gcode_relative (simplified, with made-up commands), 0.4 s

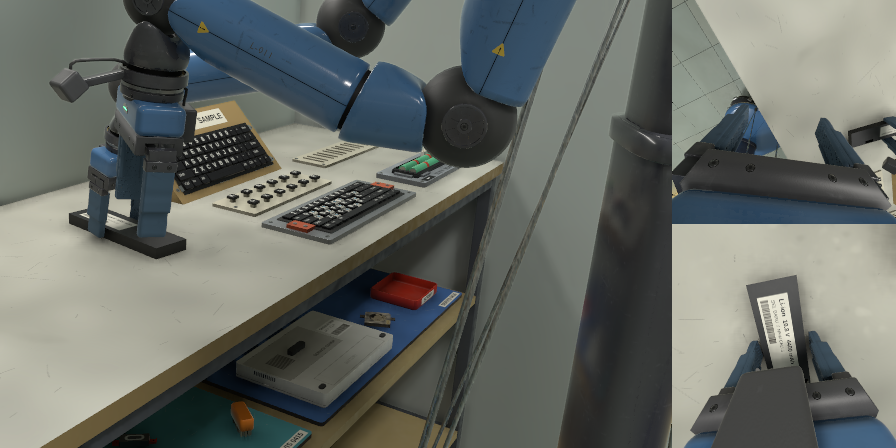R 615 -221 19, 16 -12 -98, -62 -79 0, 68. L 502 132 165, 12 -4 -99, 43 -90 9, 94. Base. Camera 319 963 443, -3 -95 -32, -100 1 7

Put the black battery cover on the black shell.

T1 G91 G1 X-0.8 Y-1.0 Z2.7 A0.0 B0.0 C0.5 S51.9
